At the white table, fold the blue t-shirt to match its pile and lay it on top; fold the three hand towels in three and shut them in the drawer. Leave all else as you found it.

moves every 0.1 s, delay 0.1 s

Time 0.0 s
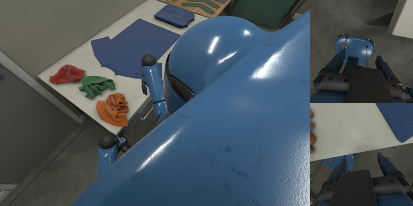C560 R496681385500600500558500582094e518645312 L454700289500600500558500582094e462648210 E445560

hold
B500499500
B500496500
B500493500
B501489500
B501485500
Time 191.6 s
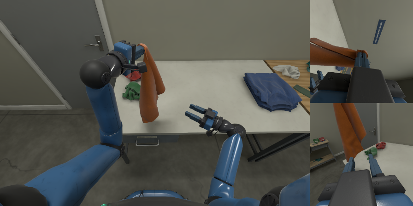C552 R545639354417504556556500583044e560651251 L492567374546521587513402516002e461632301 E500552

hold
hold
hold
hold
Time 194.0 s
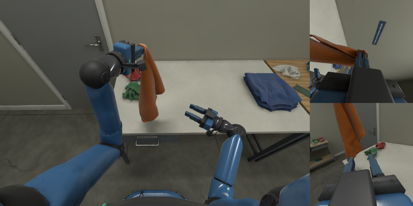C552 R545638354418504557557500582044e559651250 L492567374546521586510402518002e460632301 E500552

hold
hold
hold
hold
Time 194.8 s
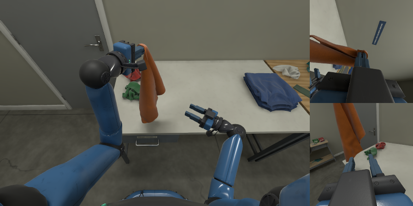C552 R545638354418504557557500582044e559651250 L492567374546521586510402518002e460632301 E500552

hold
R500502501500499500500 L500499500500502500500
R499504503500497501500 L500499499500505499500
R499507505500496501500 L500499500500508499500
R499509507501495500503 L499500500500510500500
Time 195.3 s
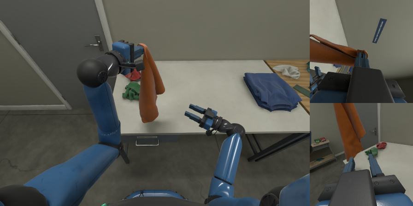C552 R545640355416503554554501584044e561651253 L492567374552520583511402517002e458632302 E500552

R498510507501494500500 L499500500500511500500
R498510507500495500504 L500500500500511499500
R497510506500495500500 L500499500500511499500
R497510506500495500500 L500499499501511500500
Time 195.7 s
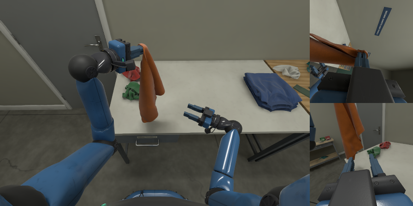C552 R544645358411502546546500589048e563650259 L491567374565520573513402515002e452630303 E500552

R498510506500495501500 L500499499501511500500
R498510505500494501500 L500499500500511499500
R497510505500494500500 L500499500500511499500
R497510505500495500503 L500500500500511499500
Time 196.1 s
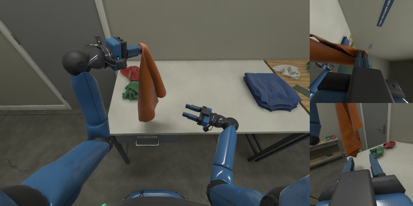C552 R543650361408501538538500592048e566649265 L492567374576519561515402512002e448629306 E500552

R497509504500495500500 L499500500500511499500
R497509503500495500504 L500499499500511500500
R496509504500495500500 L500499499500511500500
R495510504500495500500 L500500500500511500500
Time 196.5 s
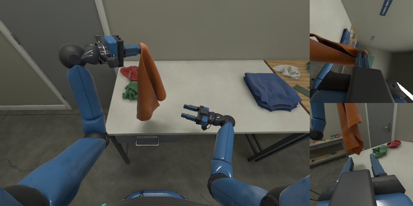C552 R542654363405501531531500595052e567647271 L492567373586519548516402510002e444626308 E500552

R495510504500495500500 L500500500501511499500
R495510503500495500503 L500500500500511499500
R494509503501495500500 L500499500500511500500
R494509502500495500500 L500499500500511500500
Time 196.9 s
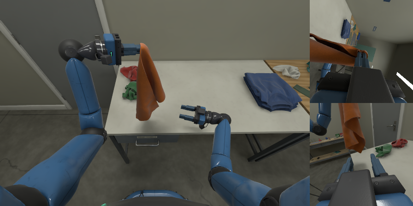C552 R539658364403500524524500597055e569645276 L492567374593518533517402506002e442623311 E500552

R494508501500495500500 L500500499500510499500
R495507502500496500500 L500500499500508500500
R496505501500497500500 L500499500500506500500
R497503500500498500500 L500499500500505500500
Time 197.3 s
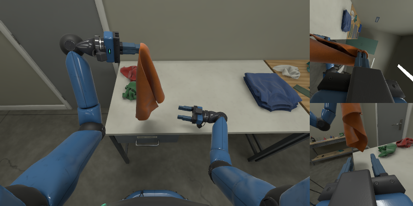C552 R537662365402500517517500598055e570643281 L492567374596518520517402504002e441620314 E500552

R499502500
hold
hold
hold
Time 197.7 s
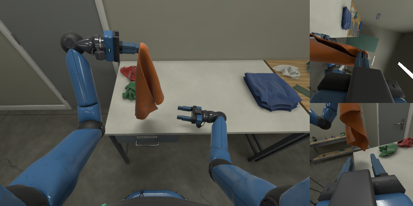C552 R537662365401500517517500599055e570643282 L491567374597518518517402504002e441620314 E500552

hold
hold
hold
hold
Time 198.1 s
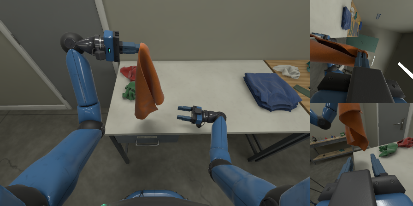C552 R537662365401500517517500599055e570643282 L492567374597518518517402504002e441620314 E500552

hold
hold
hold
hold
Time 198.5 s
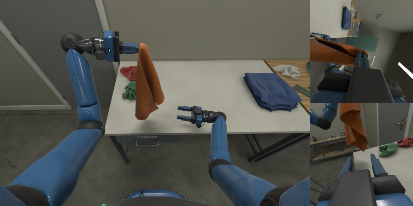C552 R537662365401500517517500599055e570643282 L492567374597518518517402504002e441620314 E500552

hold
hold
hold
hold
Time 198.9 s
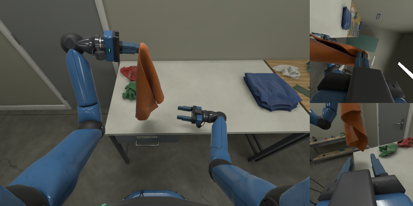C552 R537662365401500517517500599055e570643282 L492567374597518518517402504002e441620314 E500552

hold
hold
hold
hold
hold
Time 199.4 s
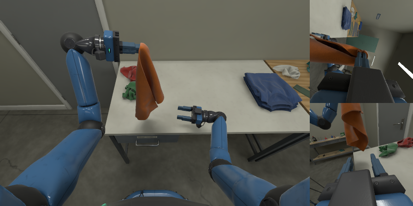C552 R537662365401500517517500599055e570643282 L492567374597518518517402504002e441620314 E500552

hold
hold
hold
hold
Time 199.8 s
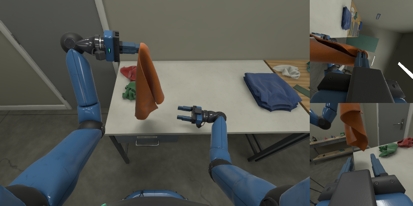C552 R537662365401500517517500599055e570643282 L492567374597518518517402504002e441620314 E500552

hold
hold
hold
hold
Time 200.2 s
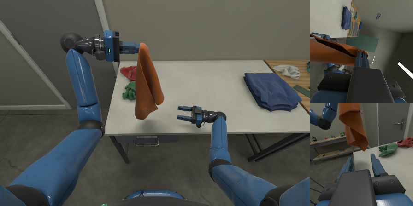C552 R537662365401500517517500599055e570643282 L492567374597518518517402504002e441620314 E500552

hold
hold
hold
hold
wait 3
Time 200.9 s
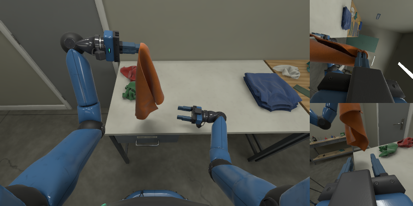C552 R537662365401500517517500599055e570643282 L492567374597518518517402504002e441620314 E500552

hold
hold
hold
hold
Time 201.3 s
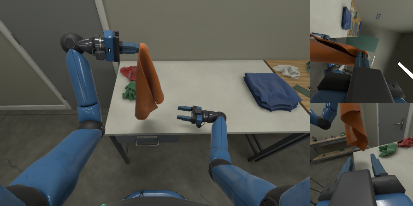C552 R537662365401500517517500599055e570643282 L492567374597518518517402504002e441620314 E500552

hold
hold
hold
hold
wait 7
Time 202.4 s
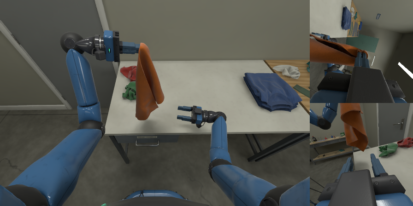C552 R537662365401500517517500599055e570643282 L492567374597518518517402504002e441620314 E500552

hold
hold
hold
hold
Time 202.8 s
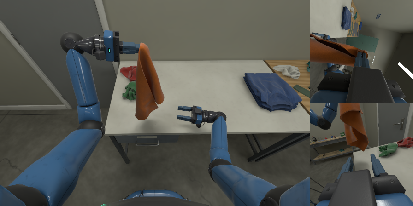C552 R537662365401500517517500599055e570643282 L492567374597518518517402504002e441620314 E500552

hold
hold
hold
hold
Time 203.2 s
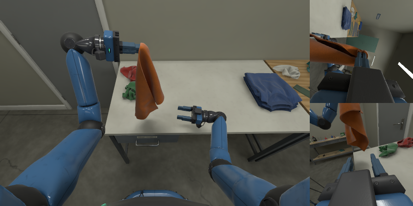C552 R537662365401500517517500599055e570643282 L492567374597518518517402504002e441620314 E500552

hold
R497494501500496498500
R493489503500492496500
R490484506500488494500
R487481506500485492500
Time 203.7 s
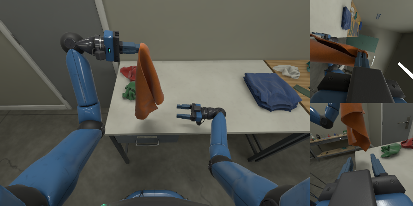C552 R534658367400505506506500600055e570640288 L492567374597518518517402504002e441620314 E500552

R486480505501485492500
R485483504500487493500
R484486503500489494500
R484488502500490495500
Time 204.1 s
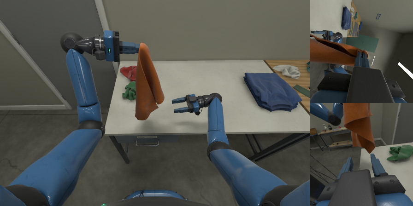C552 R527651368402516486485500599055e569634299 L492567374597518518517402504002e441620314 E500552

R483490501500492496500
R483493500500495497500
R482497499
R481500498500499500500
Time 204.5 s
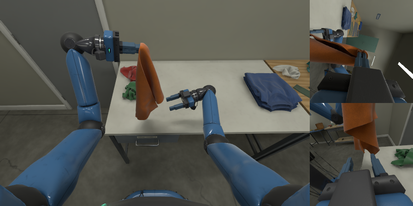C552 R520648369405520478477500597055e565631303 L492567374597518518517402504002e441620314 E500552

R480502496500499500500
R479504495
R478505494
R478505494500500500496
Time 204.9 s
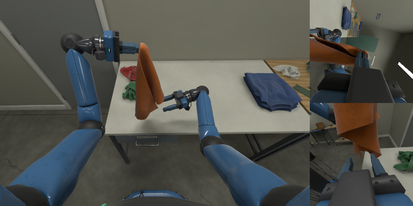C552 R510649367405521477476501597055e561633301 L492567374597518518517402504002e441620314 E500552

R480505494
R484504495500500500495
R488502497
R492501498
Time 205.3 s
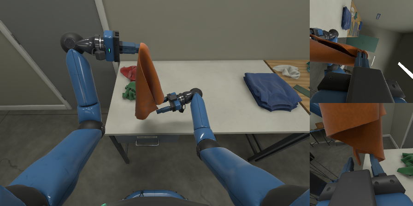C552 R503651365405521476476501597050e558634299 L492567374597518518517402504002e441620314 E500552

R496501499
hold
hold
R500499499501500500486
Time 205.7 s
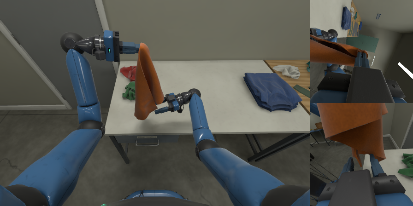C552 R502651365405521477476501597050e558635299 L492567374597518518517402504002e441620314 E500552

hold
hold
R500500500
hold
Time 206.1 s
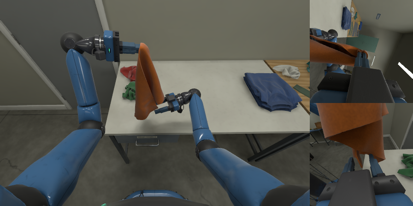C552 R502651365405521477476500597036e558635298 L492567374597518518517402504002e441620314 E500552

hold
R500500500500500500486
hold
hold
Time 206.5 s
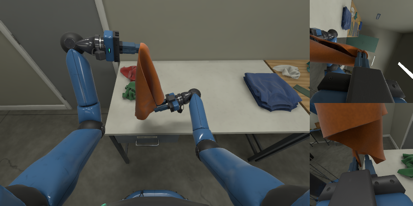C552 R502652365405521477476500597022e558635299 L492567374597518518517402504002e441620314 E500552

R500499499
R500499499500500500487
hold
hold
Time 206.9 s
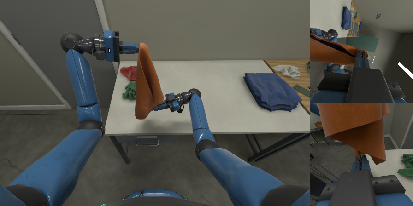C552 R502651365405521477476500597008e558635298 L492567374597518518517402504002e441620314 E500552

hold
R500500500500500500495
hold
hold
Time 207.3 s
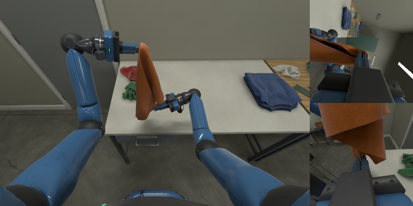C552 R502651365405521477476500597006e558635299 L492567374597518518517402504002e441620314 E500552

hold
hold
hold
hold
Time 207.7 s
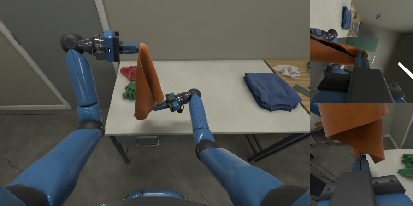C552 R502651365405521477476500597006e558635299 L492567374597518518517402504002e441620314 E500552

hold
hold
hold
hold
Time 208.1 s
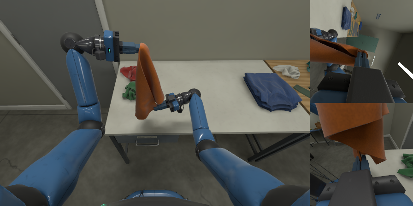C552 R502651365405521477476500597006e558635299 L492567374597518518517402504002e441620314 E500552

hold
hold
hold
hold
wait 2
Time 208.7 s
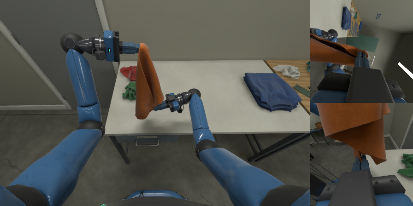C552 R502651365405521477476500597006e558635299 L492567374597518518517402504002e441620314 E500552

hold
hold
R503499500501502500500 L500500499504500500500
R506499500503504501500 L499501499509500501500
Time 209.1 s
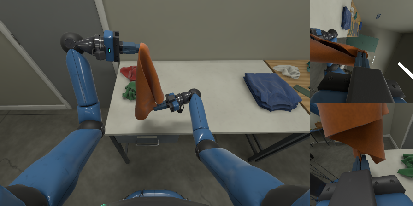C552 R502651365405521477477500597006e558635298 L492567374597518518517402503002e441620314 E500552

R509499500506506501500 L498501499513499503500
R512498501508507501500 L498501499516499504500
R513497501508508501500 L499502499517499504500
R512497501508508501500 L498503500517499504500
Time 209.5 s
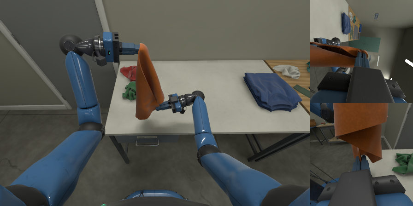C552 R506651365403521488486490599006e560639291 L491568374596518523522404483002e441622312 E500552

R513497502508507501500 L498503499517499505500
R513497502508507500500 L498503500517499505500
R513497501507507500500 L498503500517500505500
R512497501507507500500 L497504499516500506500
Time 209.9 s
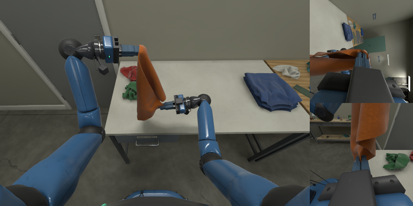C552 R512650366402522502497478598006e562642285 L490569374594518529529413459002e441624310 E500552

R512497501508507499500 L497504499515499506500
R513496502508507499500 L498504499515500506500
R513496502507507499500 L498504499515500506500
R513496501506506498500 L497504499514500506500
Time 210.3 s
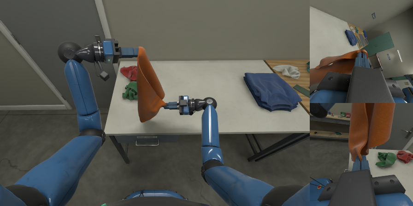C552 R518648367403522515507467594006e563645279 L489571374592519534537429440002e441626308 E500552

R513496501506506497500 L497505499514500506500
R513497502506506496500 L497505500513501507500
R513497502507506496500 L497504500513501507500
R513495502507506496500 L497505499514500507500
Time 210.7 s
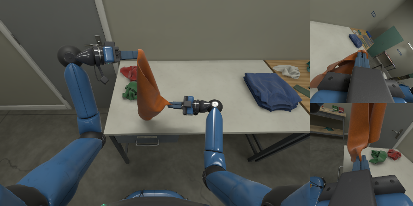C552 R524647368407525526514458590006e563646275 L487574373590521537542446427002e441627307 E500552

R514495501506506496500 L497506499514500508500
R514495501506506496500 L497506499514500508500
R513495502507506495500 L496505499515500508500
R514495502507506495500 L496506500515499508500
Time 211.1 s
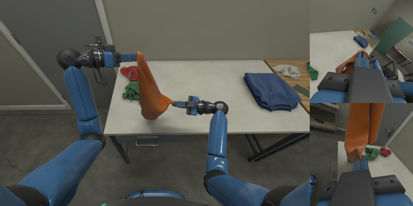C552 R530645368411527537519449584003e564647271 L486576373588523542547469418002e441629304 E500552

R514494502507507495500 L496506500515499509500
R514493502507507494500 L496506499515499509500
R514493502508506494500 L496506499515499509500
R514493502508506495500 L495507500515499510500
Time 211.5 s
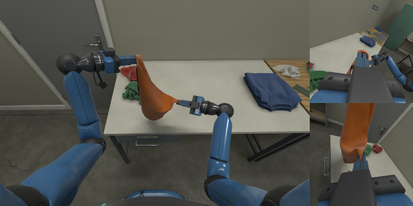C552 R536642369418530548522438575003e564648267 L484579373584524548551495414002e442632301 E500552

R513492502507507495500 L496507500515500510500
R512492502507507494500 L496508500514500510500
R513492502507506494500 L496508500514500510500
R513491502507506495500 L497508500513500510500
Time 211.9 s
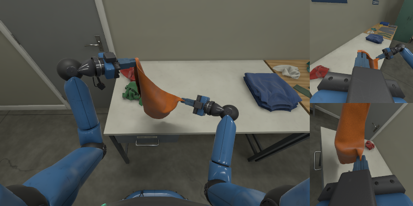C552 R542639370426531560523428566003e563649264 L482583373580525554550522416002e442635297 E500552

R512491501506506495500 L497508500512500511500
R511491501506506494500 L498508499512500511500
R511490502506506494500 L498509500512501511500
R511489502506506495500 L498510500511501511500
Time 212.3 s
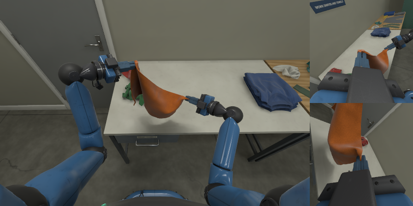C552 R547635371434531569522420557003e563650261 L481587373576528559544545422002e443637294 E500552

R510489502506506494500 L498510500510501511500
R510489502505507493500 L498510500510502512500
R510488502504507493500 L498511500511502512500
R510487502503506493500 L498511501511501512500
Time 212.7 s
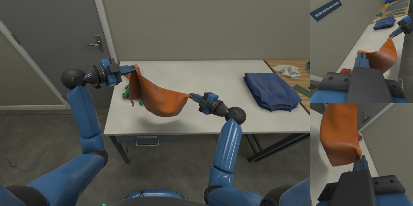C552 R552630372445531577519414548003e562650260 L480591373572531562532564430002e444639291 E500552

R510486502503506492500 L499511500510502512500
R509486502503506492500 L499512500510502512500
R509485502502507492500 L498513500510502513500
R510485502502507491500 L498513500510502513500
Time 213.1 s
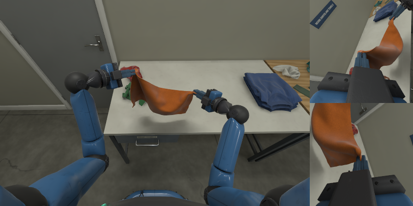C552 R556624373456534583513411543003e562650262 L480597374568534565517579441002e445641287 E500552

R510484502502507491500 L498513501510502513500
R509483502501507490500 L499513501510502514500
R508483502501507490500 L499514500510502514500
R508483502501507491500 L498515500510502514500
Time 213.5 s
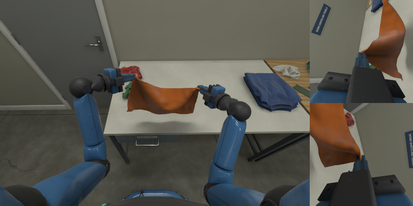C552 R560617374470537588504409540003e563649266 L479603374562538568497589454002e447643283 E500552

R507484502500507491500 L498514501509502514500
R507486502500506492500 L499511501507502512500
R505489501500504494500 L499508500505501509500
R503493500500503496500 L499506500504500506500
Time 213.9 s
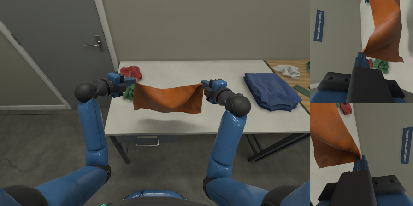C552 R563611375483540590496408540003e563648271 L478608375557541571479591465002e448645279 E500552

R501496500 L500503500502500503500
R500498500
hold
hold
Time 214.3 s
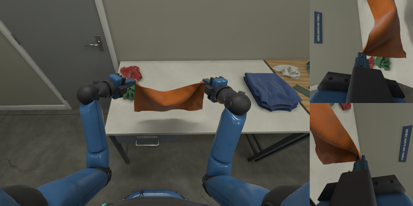C552 R564609375486540591495408540003e562647272 L478610375555541572475591468002e448645279 E500552

hold
hold
hold
hold
